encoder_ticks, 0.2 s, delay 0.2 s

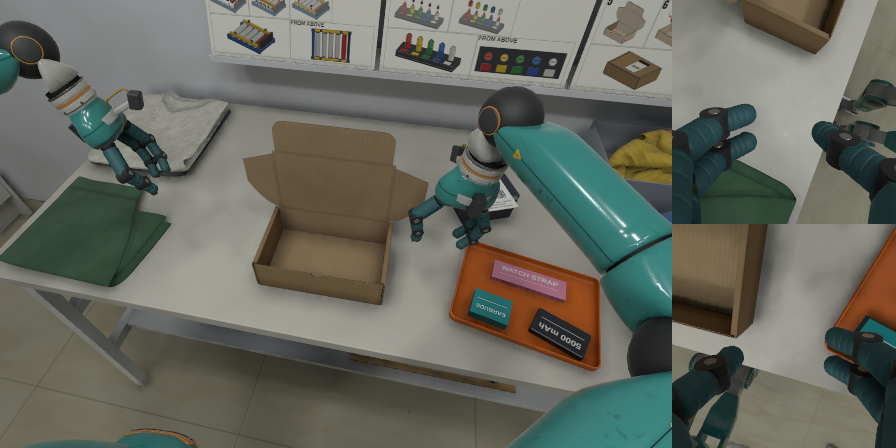R joints 108 78 -70 85 -72 92 -72, 554 -297 980, 0 16 -99, 26 -95 -16, 59, tips 0 -38 146, 12 37 147, -12 37 147. L joints 122 78 -85 88 -53 79 -124, 548 201 1029, 1 -43 -90, -94 -32 14, 40, tips 0 29 146, 12 -28 147, -12 -28 147. Torso joints 404. Base. Camera 125 -212 1477, 64 14 -76, 20 -98 -1
3282,2937,1247,3019,1230,3095,1233,59,0,-38,146,12,37,147,-12,37,147,3440,2931,1086,3048,1446,2942,641,40,0,29,146,12,-28,147,-12,-28,147,404,0,0,2048

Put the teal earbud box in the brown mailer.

3281,2939,1247,3020,1230,3094,1232,59,0,-39,146,12,38,147,-12,37,147,3441,2928,1085,3047,1445,2942,644,40,0,29,146,12,-28,147,-12,-27,147,404,1,-25,2046
